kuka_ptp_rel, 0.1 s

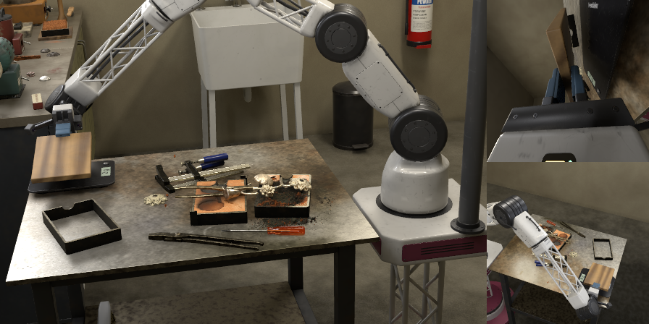R joints 17 38 14 79 71 96 136, 980 -113 94, 0 98 -18, 0 -18 -98, 15. Camera 768 1829 752, -13 -92 -37, -99 16 -5

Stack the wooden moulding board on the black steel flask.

PTP_REL {A1 0.00, A2 -0.10, A3 -0.05, A4 0.00, A5 0.08, A6 0.11, A7 0.10}
GRIP(0.3)
